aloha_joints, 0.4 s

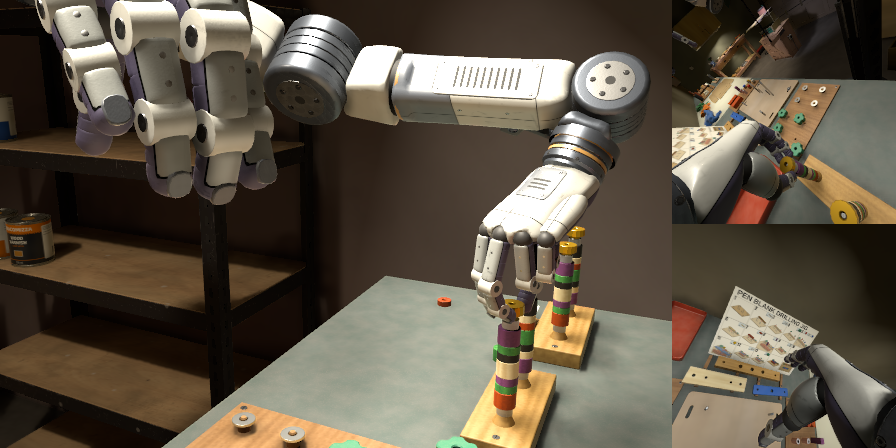R joints 79 6 -67 80 -140 94 -118, 634 53 355, 0 0 -100, 100 0 0, 96, tips 15 -12 123, 21 106 124, 4 106 125, -13 107 122, -28 104 102. L joints 57 40 -26 33 76 -106 -117, 567 458 153, 1 -1 -100, 17 99 -1, 17, tips 15 -30 124, 24 -63 125, 6 -62 125, -10 -43 56, -22 -42 51. Torso joints 855. Camera 870 -72 387, -70 67 -25, 69 72 0
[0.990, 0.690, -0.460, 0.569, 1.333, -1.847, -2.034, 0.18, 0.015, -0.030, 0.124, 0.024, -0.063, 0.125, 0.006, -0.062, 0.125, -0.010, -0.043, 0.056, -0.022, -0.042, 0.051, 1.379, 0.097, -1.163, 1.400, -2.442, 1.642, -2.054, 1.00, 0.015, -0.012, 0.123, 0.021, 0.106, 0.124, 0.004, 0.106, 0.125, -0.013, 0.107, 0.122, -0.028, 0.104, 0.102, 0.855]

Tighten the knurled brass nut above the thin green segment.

[1.021, 0.673, -0.482, 0.526, 1.310, -1.866, -2.076, 0.02, 0.015, -0.041, 0.121, 0.023, -0.055, 0.123, 0.006, -0.057, 0.123, -0.010, -0.042, 0.056, -0.022, -0.041, 0.052, 1.378, 0.098, -1.162, 1.400, -2.441, 1.641, -2.054, 1.00, 0.015, -0.012, 0.123, 0.021, 0.106, 0.124, 0.004, 0.106, 0.125, -0.013, 0.107, 0.122, -0.028, 0.104, 0.102, 0.855]
